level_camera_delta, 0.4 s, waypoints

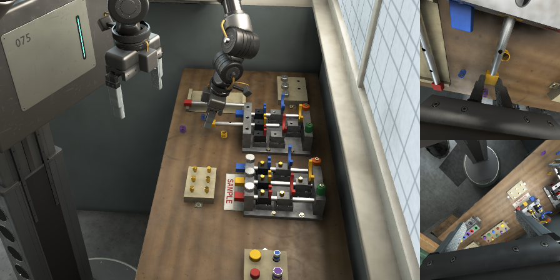R -143 559 824, 0 100 0, 53 0 85, 110. L -4 919 1220, -27 96 3, -7 1 -100, 24. Base. Camera 964, 0 63 78, 100 0 0

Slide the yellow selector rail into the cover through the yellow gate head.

R500500500 L534500497500500500477 B500500500
